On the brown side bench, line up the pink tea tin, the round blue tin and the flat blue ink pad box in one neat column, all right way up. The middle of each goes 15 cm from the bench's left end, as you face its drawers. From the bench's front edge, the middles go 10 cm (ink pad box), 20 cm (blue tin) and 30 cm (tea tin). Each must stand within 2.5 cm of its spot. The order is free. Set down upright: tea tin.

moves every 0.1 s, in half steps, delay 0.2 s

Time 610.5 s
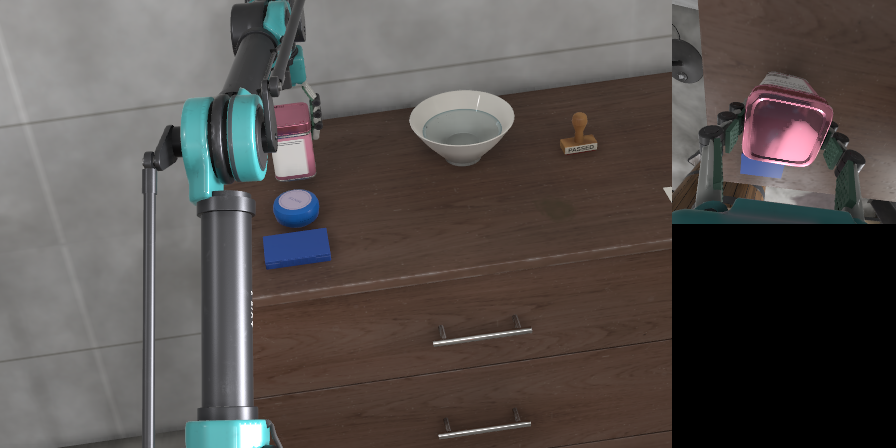C537 R452765670500600500599500511078

hold
hold
R501494497
hold
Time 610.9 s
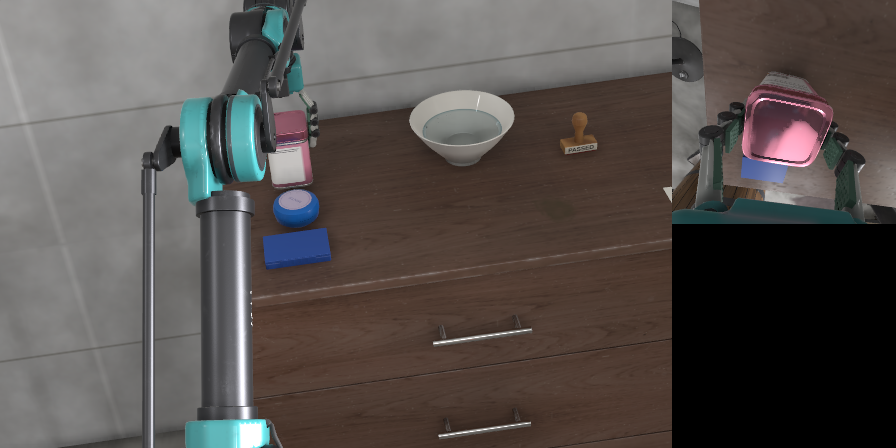C537 R451766670500600500599500511078

hold
R503494497
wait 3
R499506498
R499516498
R501516497
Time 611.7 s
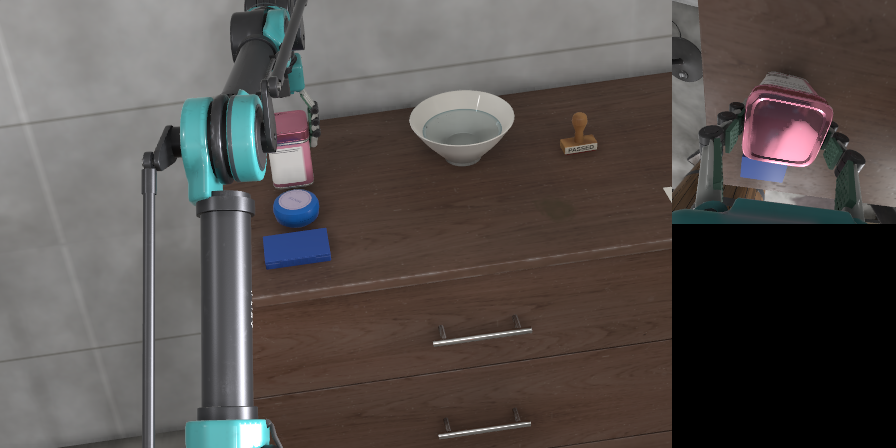C537 R452767670500600500599500511078

R501510497
R501506497
R499504498500500500537
hold
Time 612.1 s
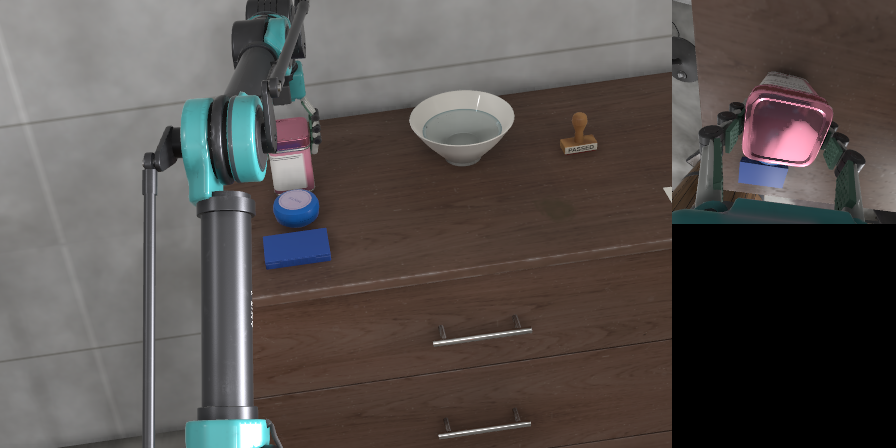C537 R452771670500600500599500511078

hold
hold
hold
hold
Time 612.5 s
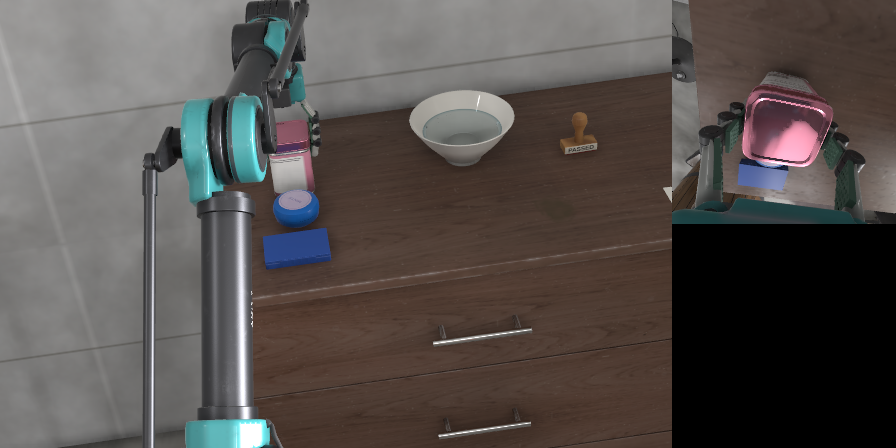C537 R452771670500600500599500511080

hold
hold
hold
hold
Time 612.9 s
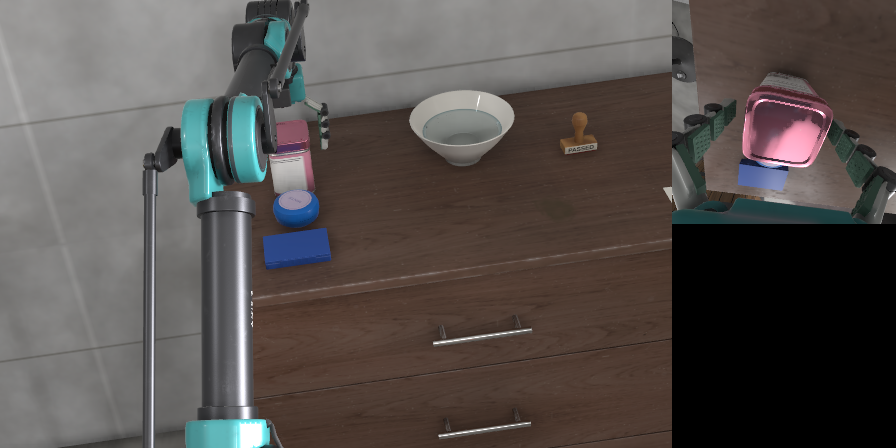C537 R452771670500600500599500511116

R502472495
R500446489
R500420476
R499406463
R499404445
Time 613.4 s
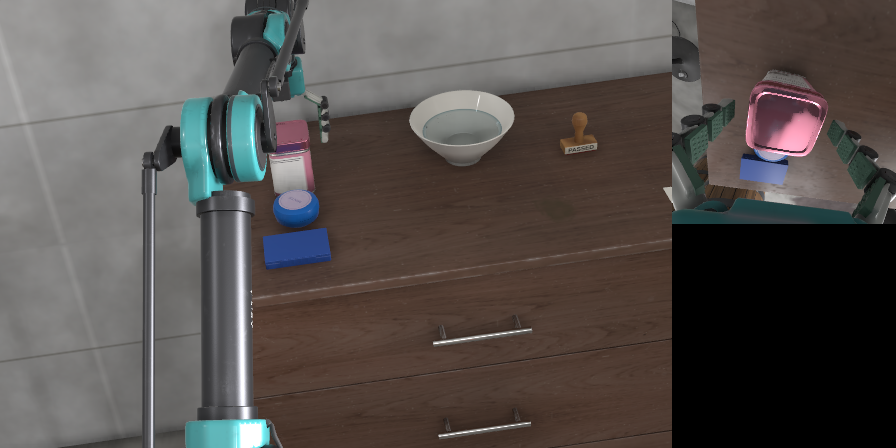C537 R452764669500600500599500511116

R498412433
R499422424
R498432422
R498448433
